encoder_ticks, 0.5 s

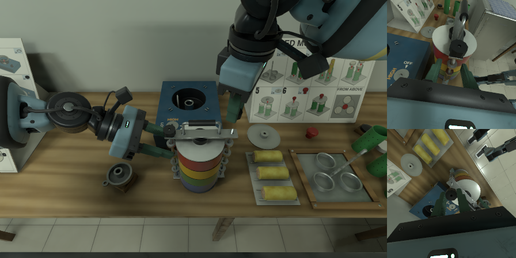R joints 127 27 -81 107 -76 101 -159, 436 -83 1080, 1 0 -100, -87 48 -1, 26. L joints -54 129 62 119 -37 23 -67, 430 61 972, 1 -86 -52, -100 -1 -1, 46. Torso joints 422. Base. Head 0 50. Camera 183 0 1326, 64 0 -77, 0 -100 0
3490,2354,1129,3260,1179,3194,236,26,1435,3518,2756,3405,1628,2305,1290,46,422,0,0,2048,2048,2618

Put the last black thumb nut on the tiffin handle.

3490,2354,1129,3262,1179,3193,237,0,1435,3519,2756,3405,1628,2305,1290,0,422,0,0,2048,2049,2618
